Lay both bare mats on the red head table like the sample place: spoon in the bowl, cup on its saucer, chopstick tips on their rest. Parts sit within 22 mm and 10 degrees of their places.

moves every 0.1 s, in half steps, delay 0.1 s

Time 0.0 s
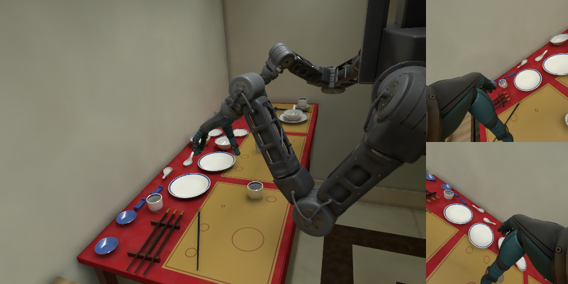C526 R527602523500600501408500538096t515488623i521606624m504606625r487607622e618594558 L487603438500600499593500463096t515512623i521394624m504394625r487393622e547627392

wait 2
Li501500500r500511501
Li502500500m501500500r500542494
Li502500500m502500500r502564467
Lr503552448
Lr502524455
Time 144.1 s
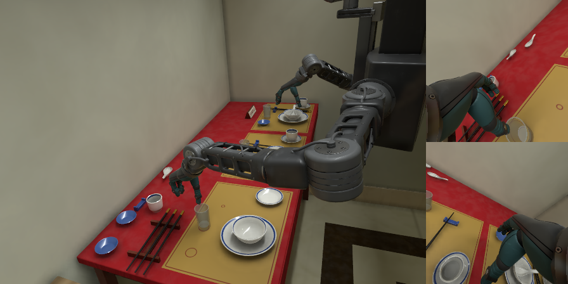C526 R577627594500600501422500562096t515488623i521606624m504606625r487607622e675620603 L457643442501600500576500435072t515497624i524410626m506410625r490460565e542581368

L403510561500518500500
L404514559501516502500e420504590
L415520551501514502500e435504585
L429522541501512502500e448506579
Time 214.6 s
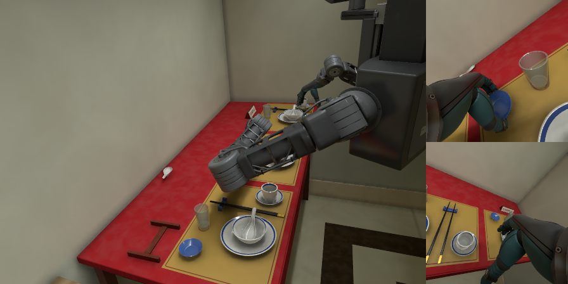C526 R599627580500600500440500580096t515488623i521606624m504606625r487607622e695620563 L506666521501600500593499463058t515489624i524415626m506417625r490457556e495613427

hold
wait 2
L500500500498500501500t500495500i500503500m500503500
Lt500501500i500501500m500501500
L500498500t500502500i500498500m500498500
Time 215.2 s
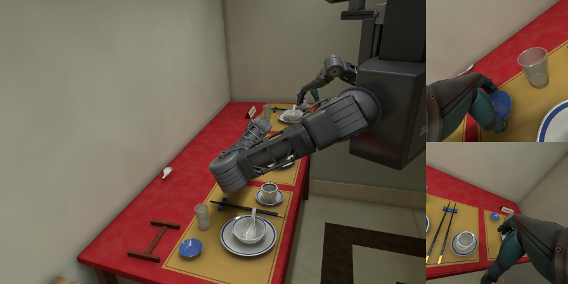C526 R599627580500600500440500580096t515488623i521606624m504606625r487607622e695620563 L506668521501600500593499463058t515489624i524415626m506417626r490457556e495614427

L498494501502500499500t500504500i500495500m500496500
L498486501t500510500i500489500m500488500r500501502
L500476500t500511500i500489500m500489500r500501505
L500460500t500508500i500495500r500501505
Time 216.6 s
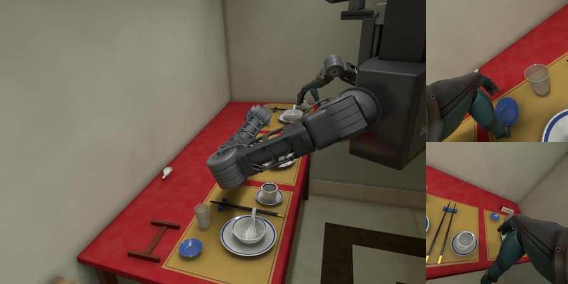C526 R599627580500600500440500580096t515488623i521606624m504606625r487607622e695620563 L506657521501600500593499463082t515502624i524404626m506405625r490460566e494611428

L435484500499492502500t500488500i500510500m500512500
L414482498499490502500t500489500i500513500m500512500e490474486
L398480498499488502500t500489500i500513500m500512500
L391482498499488504500t500490500i500512500m500510500
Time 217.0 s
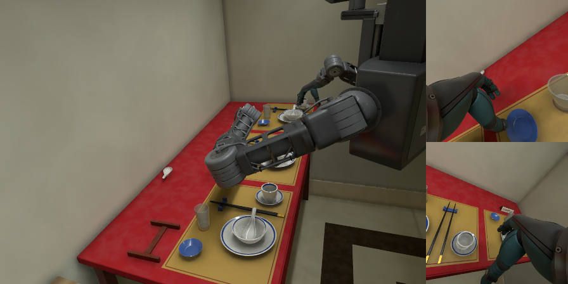C526 R599627580500600501440500580096t515488623i521606624m504606625r487607622e695620563 L492654521499600500595500468050t515486624i524421625m506422625r490460566e493608426

L387486499499488504500t500497500i500505500m500505500
L387490497499486504500t500498500i500503500
L385496498497486505500t500501500
L387498497497486505500t501495499i499503499m500502499r500500499
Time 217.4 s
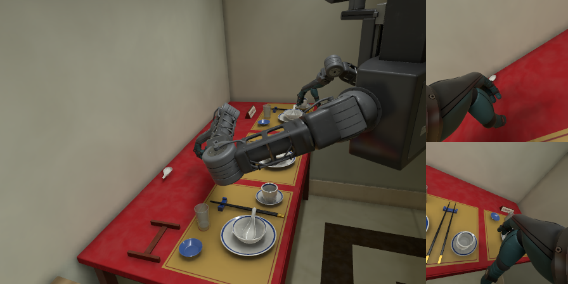C526 R599627580500600501440500580096t515488623i521606624m504606625r487607622e695620563 L470651520497600499597503477036t515480624i524429625m506429625r490460566e492605424

L387502499499488504500t500497500i499500500m500500501r500501500e497488518
L387504499499486504500t500496500i500501500m500501500r500500499
L387508499499486504500t500501500i500498500m500499500r500500501
L391510498497486503500t500501500i500499500
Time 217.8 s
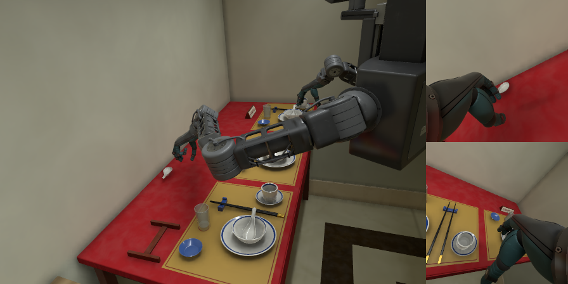C526 R599627580500600501440500580096t515488623i521606624m504606625r487607622e695620563 L447652520495600496599505486032t515476624i524430625m506430625r490460566e491603428

L402510499497488503500t500501500m500499500
L416510499499490504500
L442508500501494504500
L464506498501496502500
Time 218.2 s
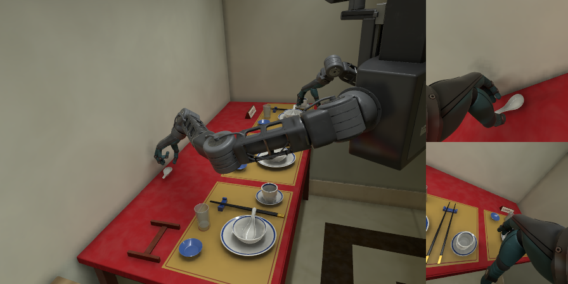C526 R599627580500600501440500580096t515488623i521606624m504606625r487607622e695620563 L428654519493600495600506494034t515477624i523429625m506429625r490460567e492603436

L484502501
hold
hold
hold
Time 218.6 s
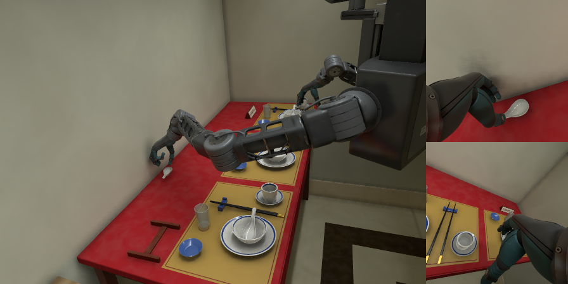C526 R599627580500600501440500580096t515488623i521606624m504606625r487607622e695620563 L425654519493600494600506495034t515477624i523429625m506429625r490460567e493603439

hold
L500512500
L500526500
L500544500
L502554499
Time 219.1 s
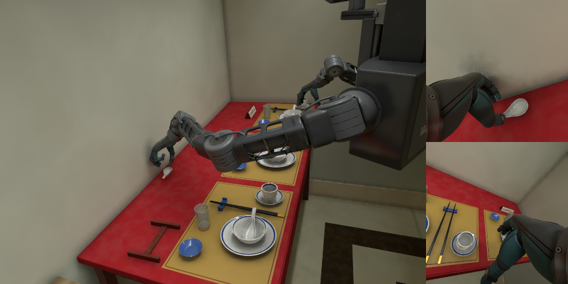C526 R599627580500600500440500580096t515488623i521606624m504606625r487607622e695620563 L424655519493600494600507495034t515477624i523429625m506429625r490460567e493604439

L500552500e506512507
L500542500
L498526501
L500516500
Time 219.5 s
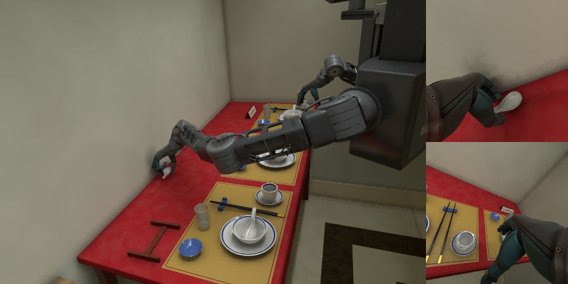C526 R599627580500600501440500580096t515488623i521606624m504606625r487607622e695620563 L425666519493600494600507495034t515477624i523429625m506429625r490460567e494606440

hold
hold
hold
L500500500t500495500i500504500m500504500
hold
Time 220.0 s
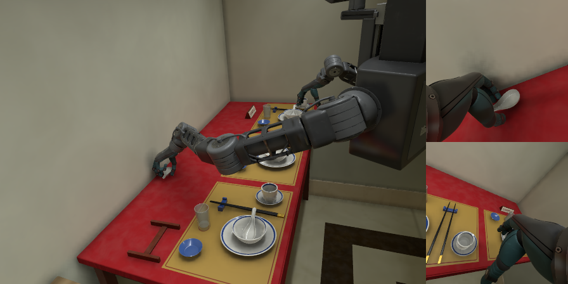C526 R599627580500600500440500580096t515488623i521606624m504606625r487607622e695620563 L425668519493600494600507495034t515477624i523429625m506429625r490460567e494607441

Li500504500m500504500
Lt500496500i500504500m500504500
Lt500496500i500504500m500504500
Li500504500m500504500
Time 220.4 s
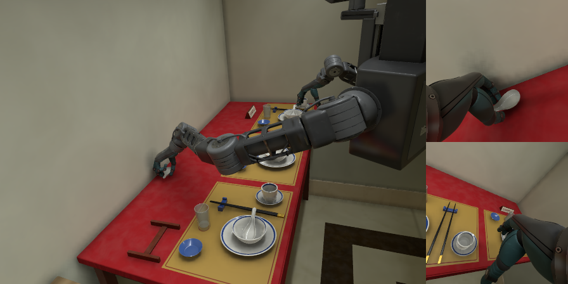C526 R599627580500600500440500580096t515488623i521606624m504606625r487607622e695620563 L425668519493600494600507495024t515472624i523433625m506434625r490460567e494607441

Lt500496500i500504500m500505500
Lt500499500i500502500
Lt500501500i500499500m500505500
Lt500498500i500501500m500501500
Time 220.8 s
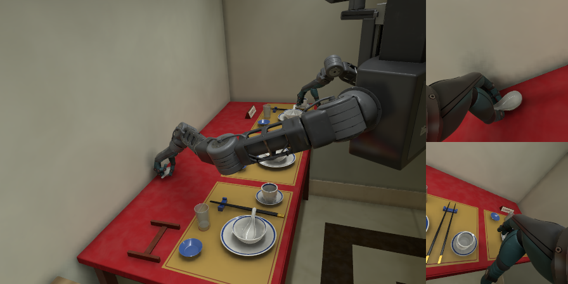C526 R599627580500600500440500580096t515488623i521606624m504606625r487607622e695620563 L425668519493600494600507495017t515470625i524437626m506439625r490460567e494607441

Lt501493498i500503499m500501499r500500498
Lt501491498i500505499m500501499r500500497
L500498500m500503499
L500492500i499505499r500500497
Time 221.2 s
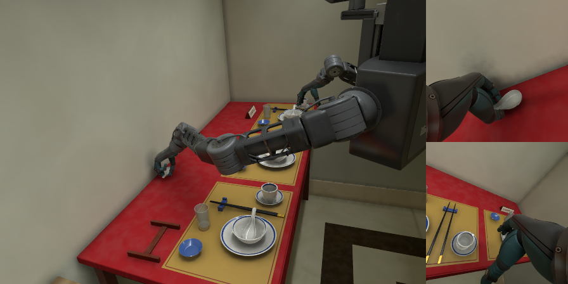C526 R599627580500600500440500580096t515488623i521606624m504606625r487607622e695620563 L425668519493600494600507495015t515468624i524437625m506440625r490460565e494607441

L500484500r500500497
L500476500
L500470500r500500497
L504460501498504501500
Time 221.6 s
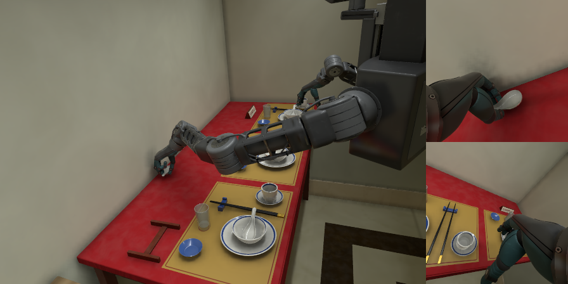C526 R599627580500600500440500580096t515488623i521606624m504606625r487607622e695620563 L425665519493600494600507495014t515468624i524437626m507441625r490460561e494606440

L509452502498508501500
L518456503498514501500r500499498
L524470504498518501500
L521486502498516501500
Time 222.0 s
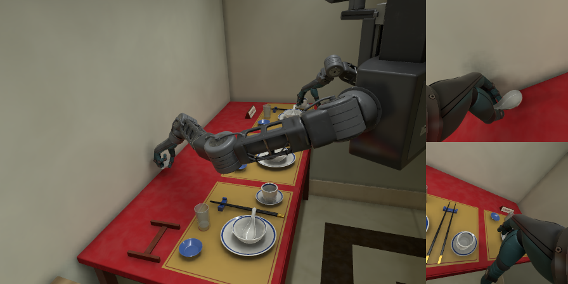C526 R599627580500600500440500580096t515488623i521606624m504606625r487607622e695620563 L426657520492600494599507490014t515468624i524437626m507441625r490459559e493604437

L515494502500512500500r500499499
L507498502
hold
hold
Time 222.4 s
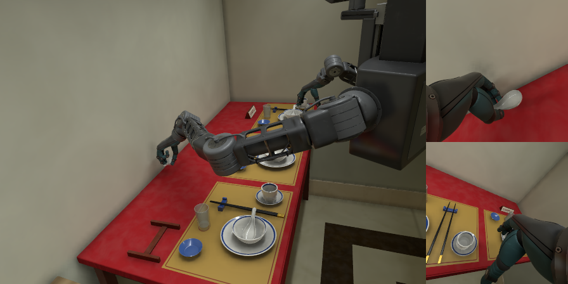C526 R599627580500600500440500580096t515488623i521606624m504606625r487607622e695620563 L430655520491599494598507482014t515468624i524437626m507441625r490458557e492603434

hold
L508498500498508501500
L517494501498514501500
L532490503498524501500
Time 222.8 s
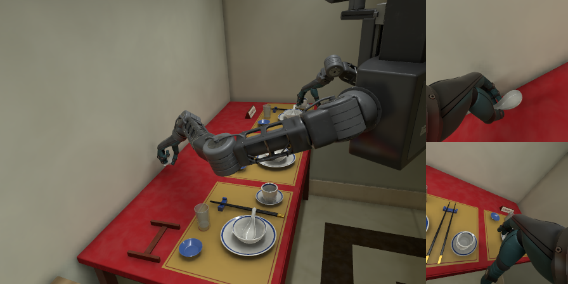C526 R599627580500600500440500580096t515488623i521606624m504606625r487607622e695620563 L430655520491599494598507480014t515468624i524437626m507441625r490458557e492603433

L543488504498532501500e493488462
L550486507496540501500
L552484508496542501500
L552484508496542501500
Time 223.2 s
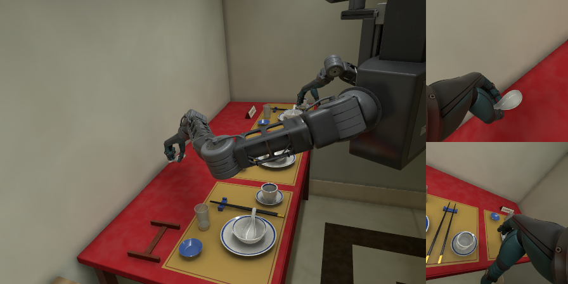C526 R599627580500600500440500580096t515488623i521606624m504606625r487607622e695619563 L438652521489599494591508460014t515468624i524437626m507441625r490458557e491602427

L554484507496542501500
L554484507496542501500
L554484507496542501500
L552484508498540501500
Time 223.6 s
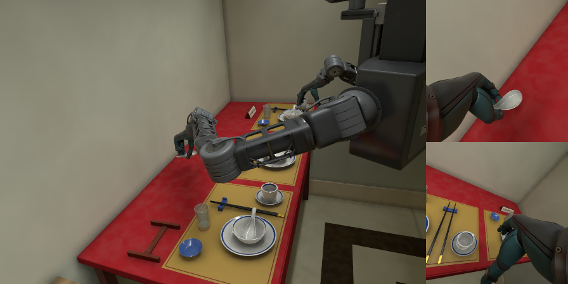C526 R599627580500600500440500580096t515488623i521606624m504606625r487607622e695619563 L450649523486599495573507433014t515468624i524437626m507441625r490458557e490600420

L552484508498540501500
L552486506499542502500
L554486505499542502500
L554488505499542502500
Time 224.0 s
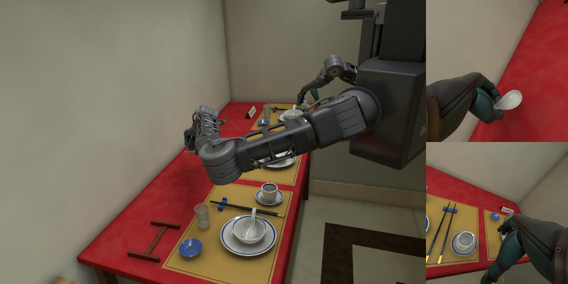C526 R599627580500600500440500580096t515488623i521606624m504606625r487607622e695619563 L460646525483599498551507414014t515468624i524437626m507441625r490458557e490598415

L554490507499542502500
L552494508499542502500e499488488
L554496505499540502500
L554496505499540504500
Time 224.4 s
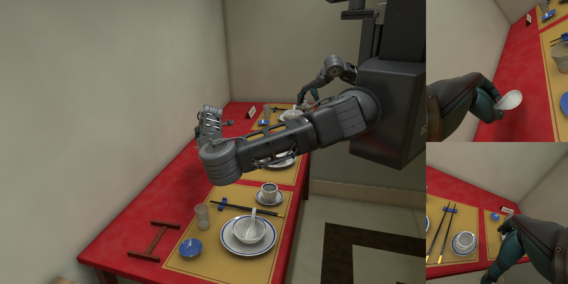C526 R599627580500600500440500580096t515488623i521606624m504606625r487607622e695620563 L471644526481598502525507403014t515468624i524437626m507441625r490458557e490597412

L554500505499542504500
L552502506499542504500
L552500506499542502500
L552500506501542502500
